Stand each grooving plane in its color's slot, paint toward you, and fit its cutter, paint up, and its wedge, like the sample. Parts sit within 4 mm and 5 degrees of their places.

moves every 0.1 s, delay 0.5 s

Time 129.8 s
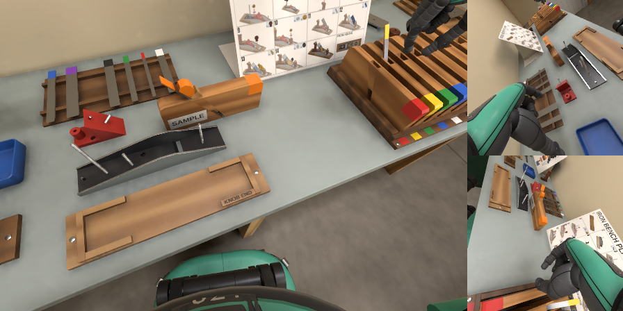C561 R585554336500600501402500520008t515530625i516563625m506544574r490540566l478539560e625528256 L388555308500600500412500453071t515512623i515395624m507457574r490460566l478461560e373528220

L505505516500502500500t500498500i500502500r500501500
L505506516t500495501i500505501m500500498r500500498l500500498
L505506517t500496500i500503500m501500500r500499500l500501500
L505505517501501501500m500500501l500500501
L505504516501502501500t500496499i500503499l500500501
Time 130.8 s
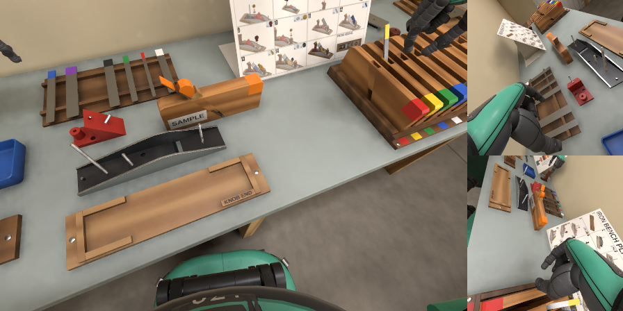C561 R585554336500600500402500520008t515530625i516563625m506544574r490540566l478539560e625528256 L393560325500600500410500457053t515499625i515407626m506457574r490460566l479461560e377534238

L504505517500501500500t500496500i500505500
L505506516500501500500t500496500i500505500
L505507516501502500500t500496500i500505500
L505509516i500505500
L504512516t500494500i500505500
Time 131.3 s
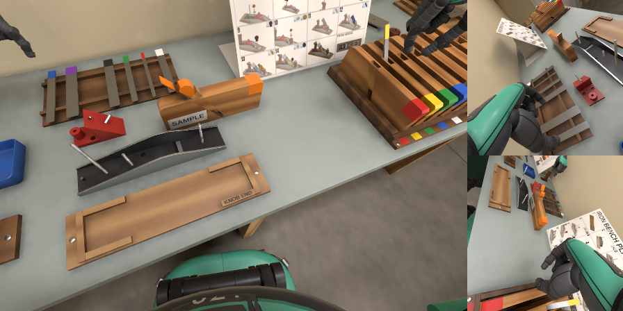C561 R585554336500600500402500520008t515530625i516563625m506544574r490540566l478539560e625528256 L395563333500600500409500459042t515492624i515414625m506457575r490459566l479461560e381536247

L504517515500501501500t500496500i500505500
L505524514t500496500i500505500
L503534510500501500500t500496500
L501540505t500496500
L500538502i500504500m500500499
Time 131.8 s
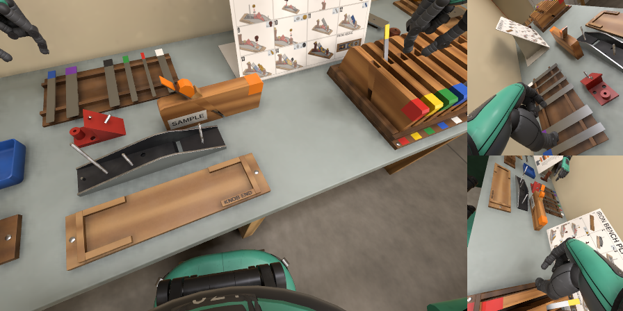C561 R585554336500600500402500520008t515530625i516563625m506544574r490540566l478539560e625528256 L398567341501600500408501461033t515486624i515422626m506457575r490459566l479461560e386536256

L500529500t500495499i500507499m500500497r500500497l500500498
L500516500t500499500i499500500m500499500r500501500l501500500
Lm500500501r500500501l500500501
Ll500500501
Li500499500
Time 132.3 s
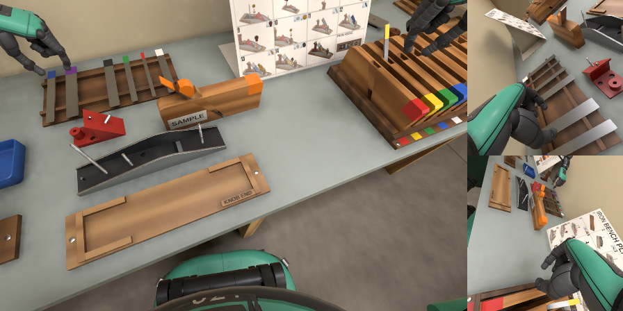C561 R585554336500600500402500520008t515530625i516563625m506544574r490540566l478539560e625528256 L399582347500600499407500463023t515480624i516427626m506457574r490459566l479461560e391541261

hold
L500505500
L499513500e500501499
L499519500
L498519500
L500516500
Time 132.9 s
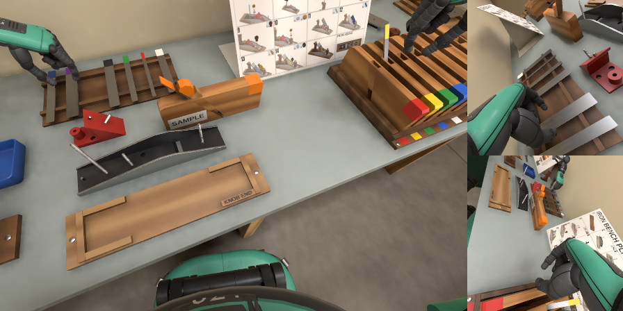C561 R585554336500600500402500520008t515530625i516563625m506544574r490540566l478539560e625528256 L399588347500600500407500462021t515478624i515428626m506457574r490460566l479461560e392544261

L500510499
L500505500
hold
hold
hold
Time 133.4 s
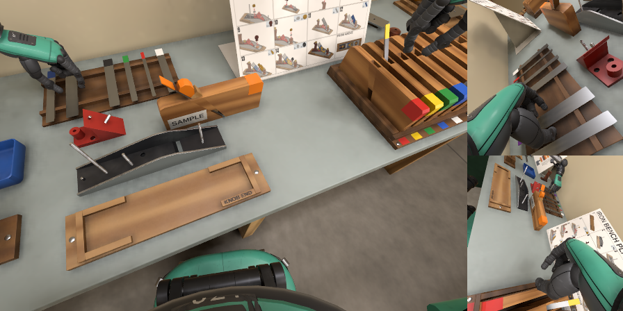C561 R585554336500600500402500520008t515530625i516563625m506544574r490540566l478539560e625528256 L399596347500600500407500462022t515479624i515428626m506457574r490460566l479461560e393545261

L499501499
L499498499t500497500i500502500
Lt500495500i500505500
L500498500t500495500
Lt500496500i500505500
Lt500496500i500505500
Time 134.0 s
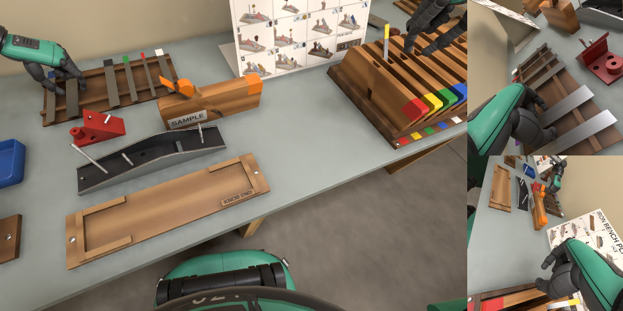C561 R585554336500600501402500520008t515530625i516563625m506544574r490540566l478539560e625528256 L399597347501600500407501462021t515479624i515428625m506457574r490460566l479461560e393546261

L500499500t500496500i500505500
Lt500498499i500503499
Lt501495498i501507498m500500498r500500498l500500498
Lt500495498m500500497r500500497l501500497
Lt500493499m500500497r500500497
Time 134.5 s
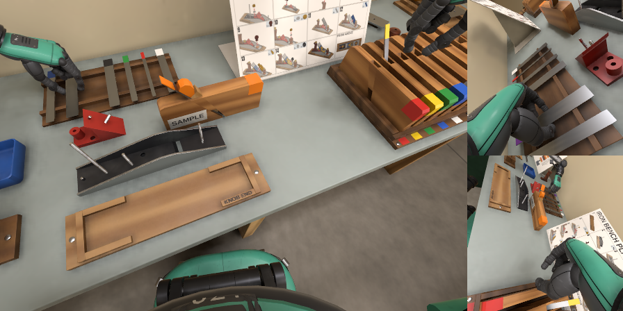C561 R585554336500600500402500520008t515530625i516563625m506544574r490540566l478539560e625528256 L399596347500600500407500462013t515473624i515433626m506457574r490460566l479461560e393546261

Lm500500497r500500497l501500497
Lm500500497r500500497
Lm500500497r500500497l500499498
hold
L500494500m500499498r500499498l500499499
L500484500
L503471499502498502500
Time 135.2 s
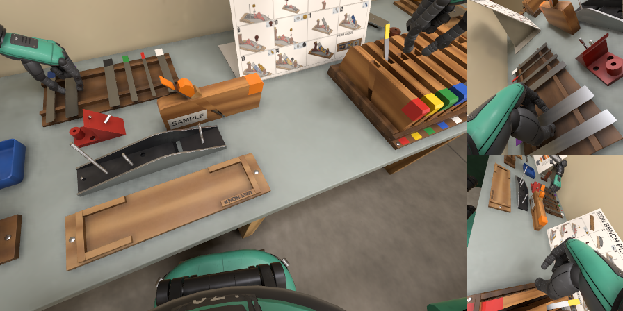C561 R585554336500600500402500520008t515530625i516563625m506544574r490540566l478539560e625528256 L399596347500600500407500462012t515472624i516435625m506457570r490460562l479461556e393545261

L508458499505496504500
L513449498508494506500
L516444498510493507500
L519445499511492507500e485483482
L524448501511491508500
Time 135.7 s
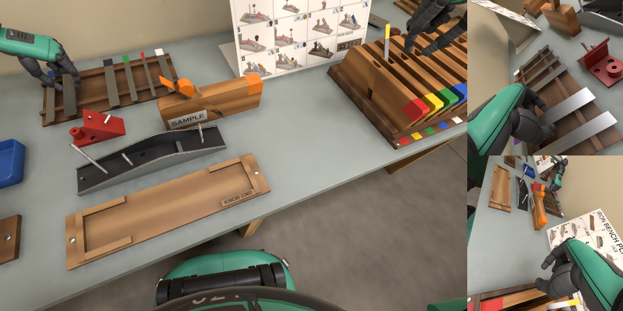C561 R586554336500600500402500520008t515530625i516563625m506544574r490540566l478539560e625528256 L399592347500600500407500462013t515472624i516435625m506456566r490459559l479460554e393545261

L532455503512490509500
L541465505513489509500
L549475508513489509500
L555485510513489510500
L558490512514490510500
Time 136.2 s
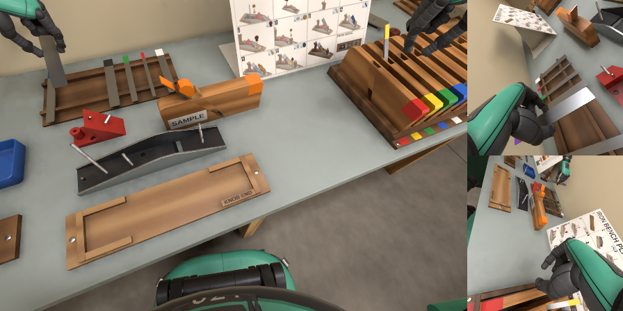C561 R585554336500600500402500520008t515530625i516563625m506544574r490540566l478539560e625528256 L406567347487598515413496451013t515472624i516435625m506456566r490459559l479460554e385539252

L559493512514490510500
L558493511513489510500e526498533
L558494511513489510500e532496536
L551495510512491509500
L540495508510493507500
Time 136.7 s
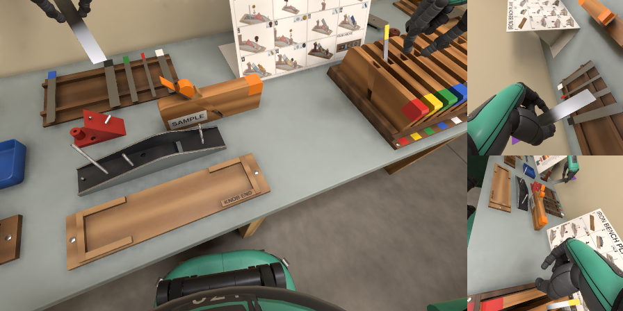C561 R585554336500600500402500520008t515530625i516563625m506544574r490540566l478539560e625528256 L428553352466589531425494435013t515472624i516435625m506456566r490459559l479460554e385535254

L524497505507495504500
L511498502503498502500
hold
hold
hold
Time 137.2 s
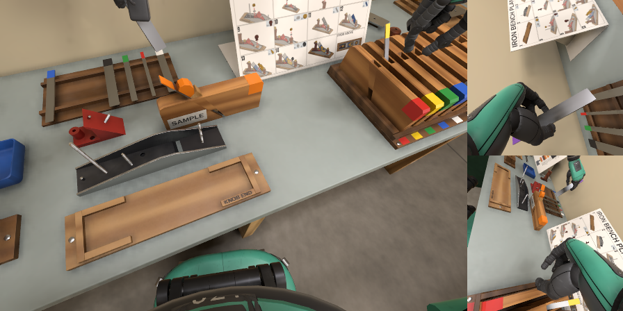C561 R585554336500600500402500520008t515530625i516563625m506544574r490540566l478539560e625528255 L454549358447574541438498422013t515472624i516435625m506456566r490459559l479460554e399534270

hold
Lt501493499r499499500l500500499 B500494499
B500484500
B499472500
B499463500
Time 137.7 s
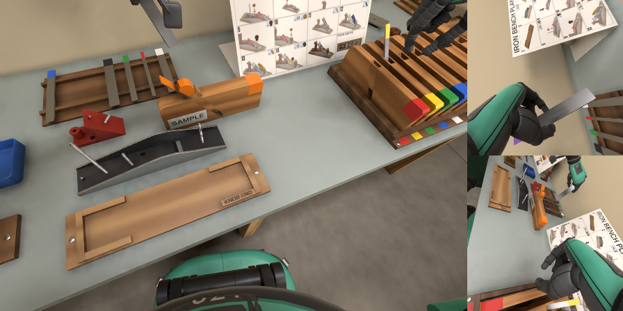C561 R585554336500600500402500520008t515530625i516563625m506544574r490540566l478539560e625528256 L459549359443571542440500420013t515472624i516435625m506456566r490459559l479460554e404534274

B499454500
B499448500
B499443500
B499442500
B499443501
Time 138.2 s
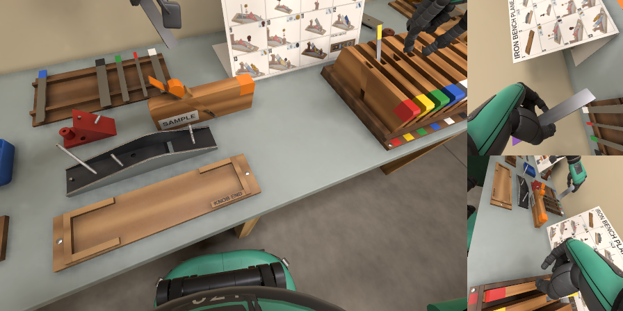C561 R586554336500600500402500520008t515530625i516563625m506544574r490540566l478539560e624528256 L459549359444571542440500420013t516472625i516435625m506456566r490458559l478460553e403534274

B499448500
B499454500
B499463500
B499473500
B500485500
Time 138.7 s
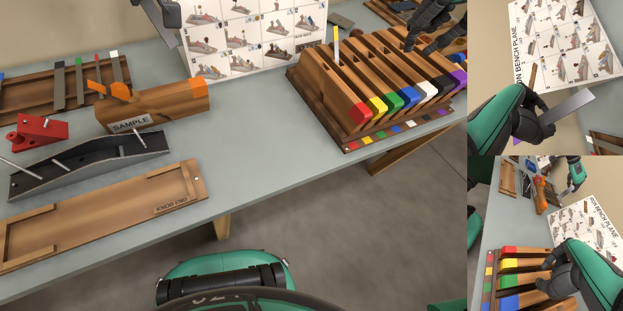C561 R585554336500600500402500520008t515530625i516563625m506544574r490540566l478539560e622528255 L459549359443571542440500420013t516472625i516435625m506456566r490458559l478460553e401534274

B500493496
B500493487
B500486472
B500477457
B500470444
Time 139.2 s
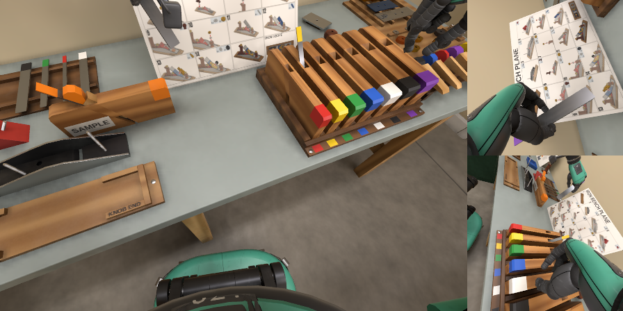C561 R585554336499600500402499520008t515530625i516563625m506544574r490540566l478539560e623528255 L459549359443571542440499420013t516472625i516435625m506456566r490458559l478460553e402534274

B500465434
B499462426
B499460422
B499460422
B499461424
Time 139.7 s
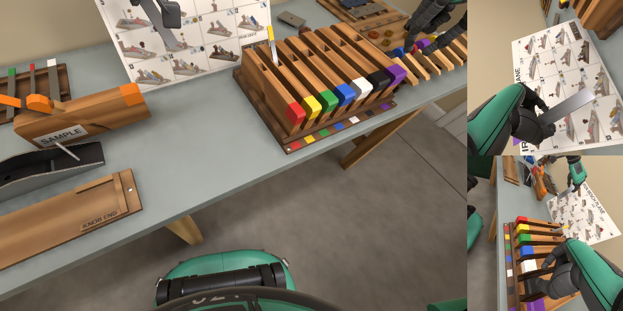C561 R586554336500600500402500520008t515530625i516563625m506544574r490540566l478539560e623528258 L459549359444571542440500420013t516472625i516435625m506456566r490458559l478460553e402534272

B499463430
B499468439
B500475452
B500483466
B501490481
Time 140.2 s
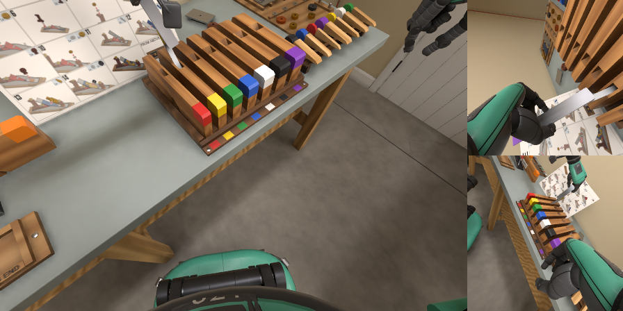C561 R585554336500600500402500520008t515530625i516563625m506544574r490540566l478539560e621528258 L459549359443571542440500420013t516472625i516435625m506456566r490458559l478460553e400534271

hold
hold
hold
hold
hold
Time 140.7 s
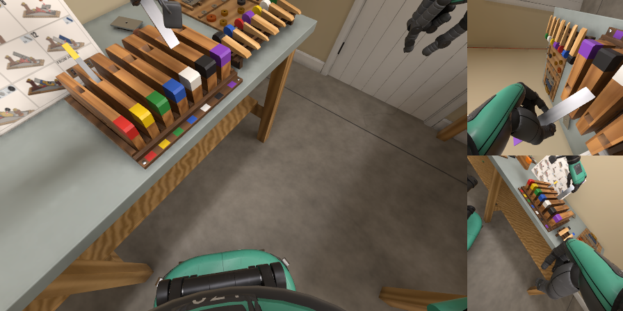C561 R585554336499600501402499520008t515530625i516563625m506544574r490540566l478539560e623528256 L459549359443571542440499420012t516472625i516434625m506456566r490458559l478460553e402534273

hold
hold
L499499501
L498499511
L497499524
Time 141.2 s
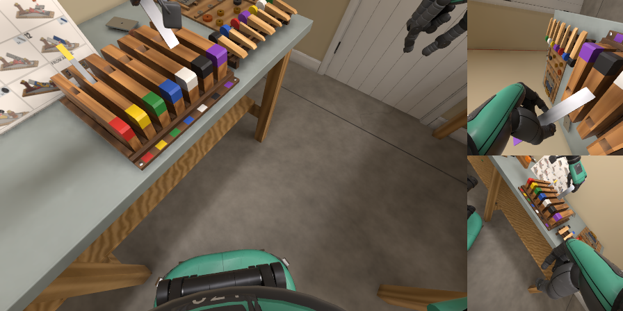C561 R585554336500600500402500520008t515530625i516563625m506544574r490540566l478539560e625528256 L459549359443571542440500420012t516472625i516434625m506456566r490458559l478460553e404534274

L495499540
L493499551
L491500555
L492503552
L495511535
